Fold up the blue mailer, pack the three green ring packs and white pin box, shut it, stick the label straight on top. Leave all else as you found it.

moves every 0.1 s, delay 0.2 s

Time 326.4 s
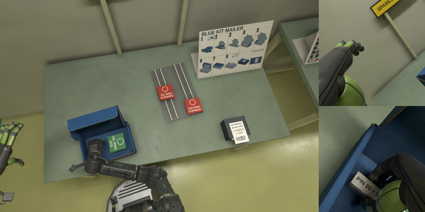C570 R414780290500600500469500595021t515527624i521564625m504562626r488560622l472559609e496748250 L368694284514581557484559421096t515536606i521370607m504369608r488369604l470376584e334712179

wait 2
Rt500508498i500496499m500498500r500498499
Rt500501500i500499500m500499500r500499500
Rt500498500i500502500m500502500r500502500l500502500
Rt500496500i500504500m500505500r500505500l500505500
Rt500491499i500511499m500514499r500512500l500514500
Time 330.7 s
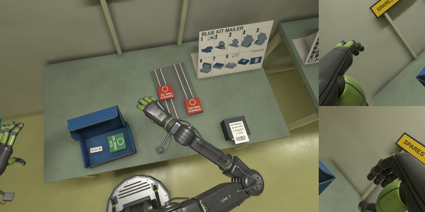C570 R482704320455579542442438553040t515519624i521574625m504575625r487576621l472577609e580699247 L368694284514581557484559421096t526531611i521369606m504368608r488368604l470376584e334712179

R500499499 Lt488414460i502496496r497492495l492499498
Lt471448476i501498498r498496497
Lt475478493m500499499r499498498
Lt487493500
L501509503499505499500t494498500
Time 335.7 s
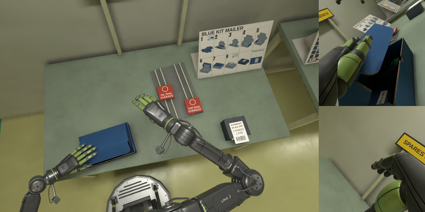C570 R482704319455579542442439554096t515491624i521603625m504603626r487603621l473599605e580699247 L409760270544584532432555451029t555396574i527358598m505346602r483355597l460377585e355738172

R461512480488512493500
R458513486488513492500
R456514483488512492500 Li498501502
R456514476488512492500
R460514467488512492500 Lm499500500
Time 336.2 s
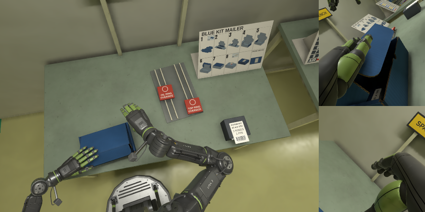C570 R463712309473591531449459576096t515491624i521603625m504603626r487603621l473599605e553719269 L409762269544584532432554450029t555396574i528358598m505347602r483355597l460377585e356738171

R466514461488512491500 L499500499i497502502
R473512464490510493500e442494522 Li497501501
R479510471493508495500e472461531
R484511476494507495500e486438536
R487520479496507496500e484452525
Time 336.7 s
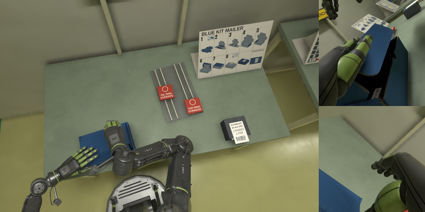C570 R446719291490598518462480590096t515491624i521603625m504603626r487603621l473599605e521717286 L409762269544584532432554450029t555396574i527357597m504346602r483355597l460377585e356738171

R486531479501505499500e479478511 L501500500500500500500i497501501m501501501
R486539478506503502500e479498503
R490542479510501504500e481508498
R495540484511499504500e485509496
R499532490511499503500e488505498
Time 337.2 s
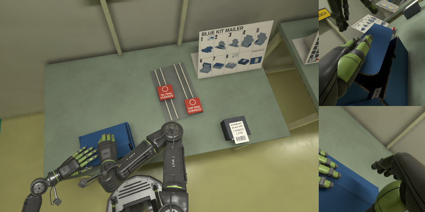C570 R439736281492597525470474592096t515491624i521603625m504603626r487603621l473599605e510705292 L409762269544584532432554451029t555396574i527357597m504347602r483355597l460377585e356738171

R499527493510499503500e474480506
R499526494509500503500e453455510 Lm501501501
R501517498506500502500e460461505
R503505501e484481501
R503500500500501500500
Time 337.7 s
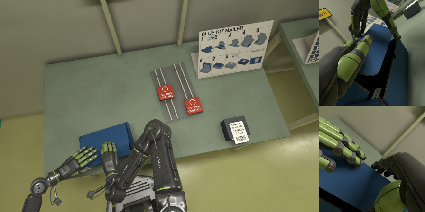C570 R437751279486590542472456585096t515491624i521603625m504603626r487603621l473599605e494694294 L409762269544584532432555451029t555396574i527357597m504347602r483355597l460377585e356738171

hold
hold
L496489508500500500500
L491479519500501501500
L483483533499502502500
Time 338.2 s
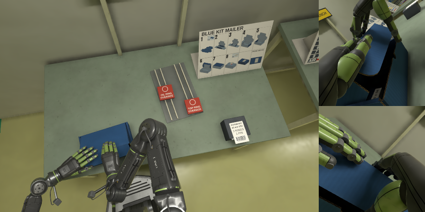C570 R438751279486590542472456585096t515491624i521603625m504604625r487603621l473599605e493693294 L409762269544584532432555451029t555396574i527357597m504347602r483355597l460377585e356738171

Ri499498501m501498500 L478493542497503503500i501499499m500499500
L477498547496503504500i502499499
Rm501497500 L481502549497503505500i502499499
Ri500498501 L494510548497504507500m500499498
Rm500498500 L507517547496504508500
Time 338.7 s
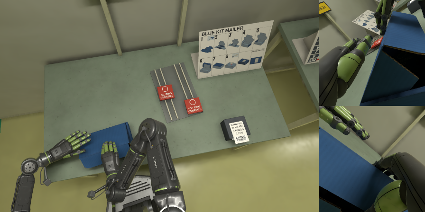C570 R438751279486590542472456585096t515491624i521603625m504604625r487603621l473599605e493693294 L397758292541588526426548452029t555396574i526357597m505346602r483355597l460377585e353736198

L515521546496503508500
L518523545497503508500m500499498
L518526544497503508500
L517529541497502507500
L513537526498501505500
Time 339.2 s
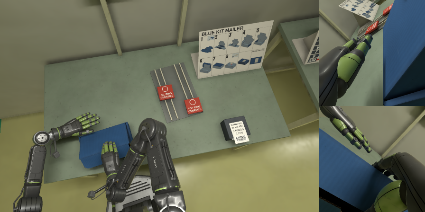C570 R438751279486590542472456585096t515491624i521602625m504603625r487603621l473599605e493693294 L403770317530594516417534455028t555396574i527357597m505349605r483355597l460377585e366731228

R501500499499500500500 L508543509499501503500
R500500502498500499500 L505530497
R499501505496500499500 L504510493
R498502506495499499500 L502501492501499501500
R498502507494499498500m500500501 L502499492
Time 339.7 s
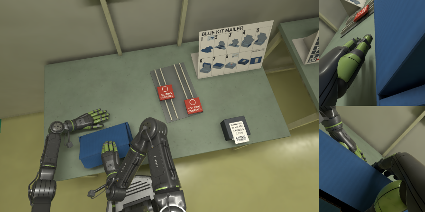C570 R438751280487591539472459587095t515491624i521602626m504602625r487603621l473599605e495692295 L407786323526596513415529456028t555396574i527357597m505349606r483355597l460377585e376729237

R498503509494500497500i500501499 L502499494
R497503511493500497500m500501500
R496503512492500498500
R497504512492500498500e511491502
R497504511492500497500t500501500r500497500l499501500
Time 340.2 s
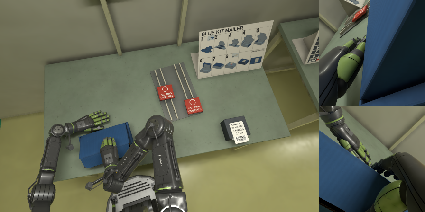C570 R436753285491596528470470591096t515489623i521602625m504603625r487603621l473599605e501689296 L407786321525596513415528456028t555396574i527357597m505349606r483355597l460377585e375731235

R497504511492500497500t500506502i500498501m500498501r500495500l499500500
R497504512492500497500t500507502
R497504511492500497500m500498500
Rr500498500
R500501501t499502501
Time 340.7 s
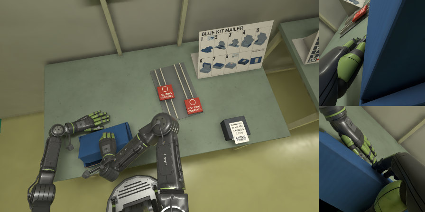C570 R434755291495599515469485594096t515492624i521603625m504603626r487599621l472599605e505685297 L408786321525596513415528456028t555396574i527357597m505349606r483355597l460377585e375731235

R501501499499500500500t499500500i500499500r500499500
Rt499499499
Rt500498499m500500501
R501501499i501500500r500500501
Rt500499500 L501498499
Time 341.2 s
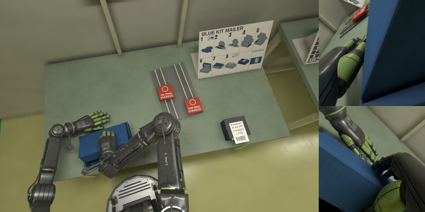C570 R434755291495599513469486594096t515491624i521603625m504602625r487598621l472599605e506685297 L407786321525596513415528456028t555396574i527357597m505349606r483355597l460377585e375731235

hold
Rm500500499r500501500
Rt500503501i499499501
Rt500508502i499496501m500498500
hold
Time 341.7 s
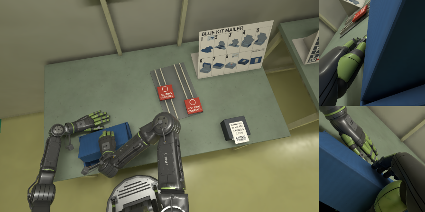C570 R434755291496599513469486594096t515488623i521603625m504604625r487600622l472599605e506685297 L408786321525596513415528456028t555396574i527357597m505349606r483355597l460377585e375731234

R501503498499500499500m500497501r500499500l500499500
R502508496497500499500t500503501
R503511493494500498500
R504511491491500497500t499500500i501499500m500499500 L501499499
R504513490487500495500t499500500i501498501e502500500
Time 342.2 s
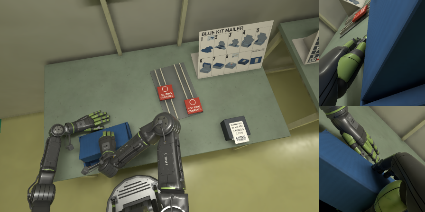C570 R434756291496599511469488594096t515492624i520603625m504604625r487600621l472598605e506686297 L408786321525596513415528456028t555396574i527357597m505349606r483355597l460377585e375731234

R505514489485500494500t499500500i501497501m500496501r500499500
R505512487489500496500t500504501r500499500
R507510482497500499500t501508502i500496501m500494501r500502500l500504498
R507507481505500501500t501500500i500503499m500497501r500503500
R505507485510500503500
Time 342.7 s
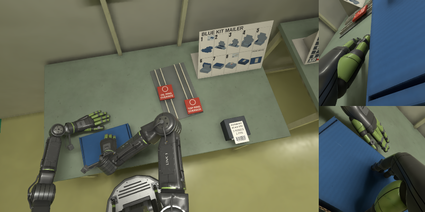C570 R436761285500600498469502595093t515494625i521599626m504605625r487600621l472599605e507687297 L408786322525596513415528456028t555396574i527357597m505349606r483355597l460377585e375731235

R503508490511500504500t500496499i500506498m500497501l500501500e488512497
R503510493511500503500i500504499
R502513499510500502500i500503499
R500514507
R499515512t504503501m500501500
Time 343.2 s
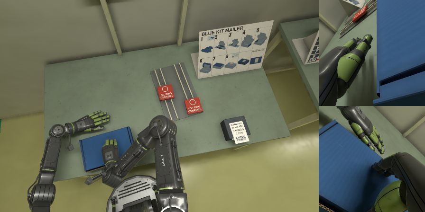C570 R436761282495599515469484594096t513489623i521602625m504602626r487603621l472602603e503691296 L408786321525596513415528456028t555396574i527357597m505349606r483355597l460377585e375731235

R500515512503500500500t505507502
R501513509t506512504
R501513508t506515505i500499500
R500513509t506517506
R500512511t506520506
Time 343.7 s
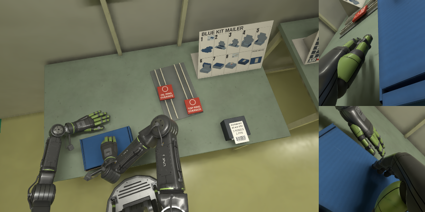C570 R435761286496599512468487594096t513480620i521603625m504602626r487603621l472602604e504690296 L408786321525596513415528456028t555396574i527357597m505349606r483355597l460377585e375731235

R500511508t506523507e496506499
Rt506528509e495506499
Rt505532510
Rt504528507
Rt503526506
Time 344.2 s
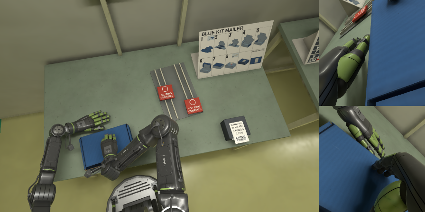C570 R434762289495599513468486594096t516484621i521602625m504603626r487603621l472602604e504689297 L408786321525596513415528456028t555396574i527357597m505349606r483355597l460377585e375731235

Rt503526506
R501507501503502500500t503527506
R502504499500503499500t503527506
R501500498497504499500
R502497495495504498500t502519503
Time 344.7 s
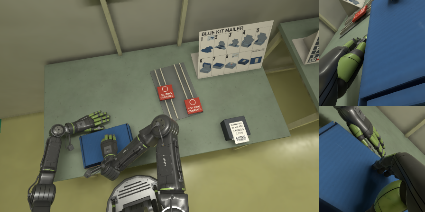C570 R435762288496599511469489594096t516490624i521602625m504603626r487603621l472602604e504689297 L408786321525596513415528456028t555396574i527357597m505349606r483355597l460377585e375731235

R503496491497503498500t501512501 L501499498500501500500
R504498485500502500500t501507501m500494501e494500500 L502499497
R505501482504501501500t500501500m500493501 L503499497500502500500
R505505482508500502500t499493499 L503499497501503500500
R504508485511500503500t498489498m500498500 L504498498
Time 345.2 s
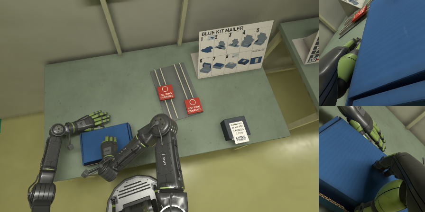C570 R436761283498600507474493596076t518511628i521602625m504603625r487603621l472602604e502689296 L408786321525596512414528457028t555396574i527357597m505349606r483355597l460377585e375731235

R503511489514500503500t498483497m500501500 L503498499500502500500
R502513496511499502500t498480497e495524494 L503499498
R499509506504499501500t499482496e507516497 L502499497
R499507510499500500500t499482495m500501500 L502499497
R499505508t499483495
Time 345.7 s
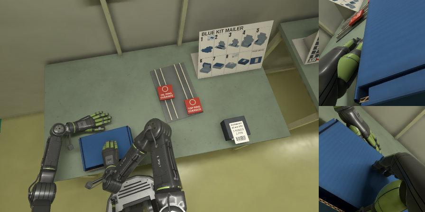C570 R436763282493597523474476593087t516500626i521602625m504602625r487603621l472602604e499697294 L410786320526596512413529460028t555396574i527357597m505349606r483355597l460377585e375731235

R500504506500500499500t499486495
R500504505t499489496
R499503505500499500500t500491497
R500503505500499500500t500496499
R500502504t502501500
